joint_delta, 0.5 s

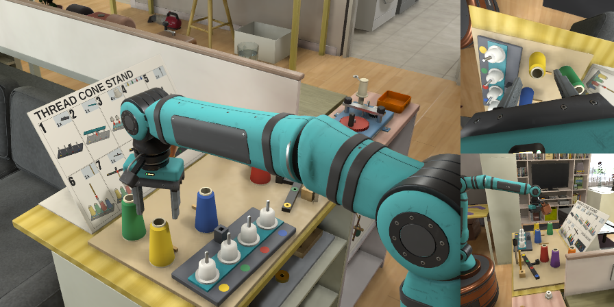R joints -17 8 94 0 78 57, 705 193 150, 0 0 -100, 64 77 0, 65. Camera -101 484 820, 73 -42 -53, -50 -87 0

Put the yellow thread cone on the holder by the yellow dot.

R500502517500480500500
